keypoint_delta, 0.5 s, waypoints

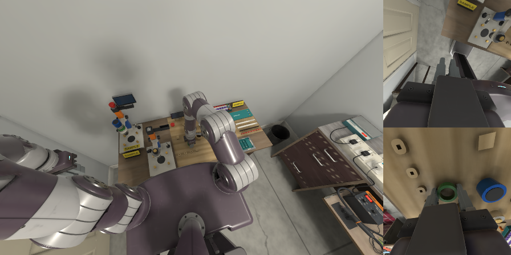R -7 900 402, 0 100 -1, -27 1 96, 47. L -436 509 109, 0 100 0, 91 0 41, 13. Base. Camera 925, 0 86 52, 100 0 0

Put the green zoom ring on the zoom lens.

R439373419497501512503500492 L500500499500500500500500500 B500500500
